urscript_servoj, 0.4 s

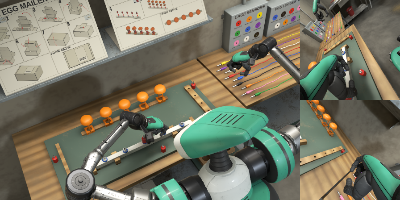R joints 117 84 -71 99 102 -80 -8, 531 -396 184, 1 1 -100, 90 43 1, 10, tips 17 30 106, 18 65 108, 6 44 74, -10 40 66, -21 39 60. L joints 138 55 -109 118 122 -54 -27, 460 73 92, 1 2 -100, -15 99 2, 17, tips 17 -24 106, 17 -69 107, 6 -44 74, -10 -40 66, -21 -39 59. Torso joints 111. Base. Camera -423 447 1306, 65 -27 -71, -46 -88 -9
servoj([2.0427, 1.4734, -1.2433, 1.7266, 1.7755, -1.3919, -0.1437]) # right
rq_move(230) # right
set_thumb([0.017, 0.030, 0.106]) # right
set_index([0.018, 0.065, 0.108]) # right
set_middle([0.006, 0.044, 0.074]) # right
set_ring([-0.010, 0.040, 0.066]) # right
set_little([-0.021, 0.039, 0.060]) # right
servoj([2.4136, 0.9592, -1.9045, 2.0627, 2.1369, -0.9464, -0.4716]) # left
rq_move(210) # left
set_thumb([0.017, -0.024, 0.106]) # left
set_index([0.017, -0.069, 0.107]) # left
set_middle([0.006, -0.044, 0.074]) # left
set_ring([-0.010, -0.040, 0.066]) # left
set_little([-0.021, -0.039, 0.059]) # left
set_torso([0.111])
set_base([0.000, 0.000, 0.0000])

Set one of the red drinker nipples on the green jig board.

servoj([2.0452, 1.4727, -1.2415, 1.7276, 1.7745, -1.3949, -0.1419]) # right
rq_move(229) # right
set_index([0.018, 0.064, 0.108]) # right
set_ring([-0.010, 0.040, 0.065]) # right
servoj([2.6024, 0.9524, -2.0819, 2.3235, 1.5623, -0.8144, 0.5945]) # left
rq_move(209) # left
set_ring([-0.010, -0.040, 0.065]) # left
set_little([-0.022, -0.040, 0.059]) # left
set_torso([0.110])
set_base([0.000, 0.000, 0.0002])
